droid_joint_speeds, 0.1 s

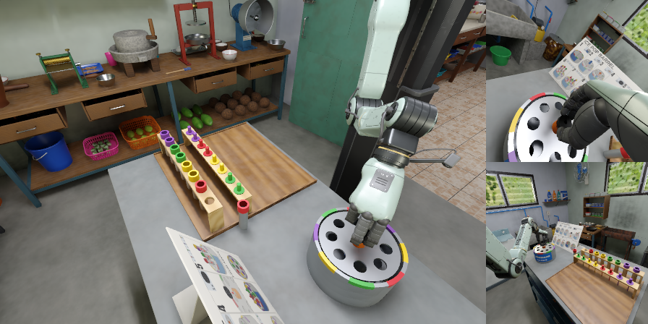R joints -52 14 109 -14 -89 20, 452 424 164, 0 1 -100, 88 47 0, 26, tips 20 33 148, 31 77 149, 8 79 149, -13 51 68. Torso joints 773. Camera 840 595 648, -32 -69 -65, -90 43 0

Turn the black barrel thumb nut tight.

[-0.30, 0.23, -0.35, -0.83, -0.50, 1.50, 0.90, 0.000, 0.000, 0.000, 0.000, 0.000, 0.000, 0.000, 0.000, 0.000, 0.000, 0.000, 0.000, 0.000]
